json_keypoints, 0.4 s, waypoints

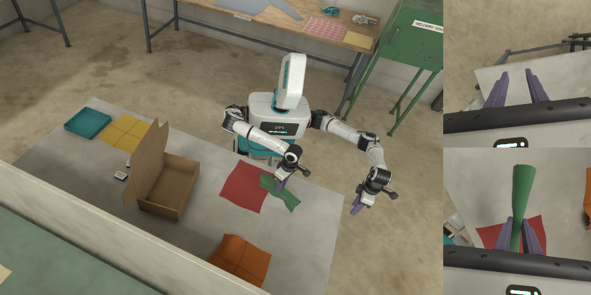R 473 -19 159, 1 0 -100, 68 -73 0, 21. L 571 320 158, 0 0 -100, 90 -44 0, 40. Base. Camera 1248 -383 1327, -65 5 -75, 0 100 7
{"right": {"points": [472.6, -19.7, 278.8, 459.2, -4.3, 158.8, 487.4, -34.2, 158.8]}, "left": {"points": [570.8, 319.8, 277.6, 598.1, 306.8, 157.6, 544.0, 333.1, 157.5]}, "base": [0.0, 0.0, 0.000]}

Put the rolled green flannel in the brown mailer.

{"right": {"points": [466.6, -146.7, 294.8, 458.2, -132.4, 174.7, 475.3, -161.8, 174.9]}, "left": {"points": [570.1, 319.4, 278.4, 597.5, 306.4, 158.5, 543.5, 332.8, 158.3]}}
